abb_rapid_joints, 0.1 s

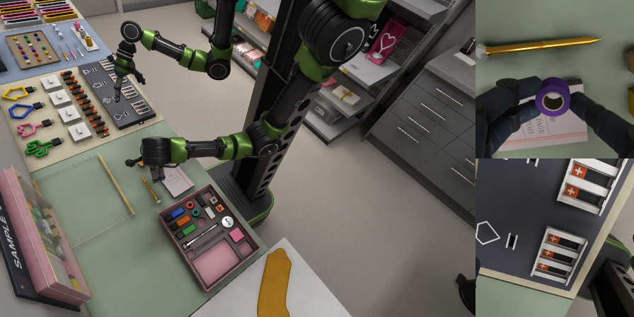R joints 32 -6 117 35 -90 124, 422 -360 958, 0 0 -100, -87 -50 0, 126, tips 0 -75 146, 12 74 147, -12 74 147. L joints -13 6 97 40 -95 104, 484 55 921, 0 -1 -100, -10 -100 1, 21, tips 0 20 145, 12 -19 146, -12 -18 147. Torso joints 730. Base. Camera 612 554 1730, -43 -41 -80, -83 54 16
T_ROB_R: MoveAbsJ [32.0,-6.4,117.3,34.6,-89.6,124.4], vmax, fine, tool0;
T_ROB_R: g_MoveTo 126.1;
T_ROB_R: Set_thumb [0.0,-75.0,145.5];
T_ROB_R: Set_index [11.5,73.7,146.7];
T_ROB_R: Set_middle [-11.5,73.7,146.7];
T_ROB_L: MoveAbsJ [-12.9,6.2,96.9,40.2,-95.3,104.0], vmax, fine, tool0;
T_ROB_L: g_MoveTo 21.2;
T_ROB_L: Set_thumb [0.0,19.8,145.0];
T_ROB_L: Set_index [11.5,-18.7,146.5];
T_ROB_L: Set_middle [-11.5,-18.3,147.1];
Set_torso [730.0];
Set_base [0.0,0.0,0.0];

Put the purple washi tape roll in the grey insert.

T_ROB_R: MoveAbsJ [32.0,-6.4,117.3,34.5,-89.6,124.4], vmax, fine, tool0;
T_ROB_R: Set_thumb [0.0,-74.8,145.6];
T_ROB_R: Set_index [11.5,73.6,146.8];
T_ROB_R: Set_middle [-11.5,73.6,146.8];
T_ROB_L: MoveAbsJ [-2.9,-3.8,108.2,36.9,-87.2,116.1], vmax, fine, tool0;
T_ROB_L: g_MoveTo 6.2;
T_ROB_L: Set_thumb [0.0,11.7,142.6];
T_ROB_L: Set_index [11.5,-12.7,144.8];
T_ROB_L: Set_middle [-11.5,-10.4,144.8];
Set_base [0.0,-0.1,0.0];
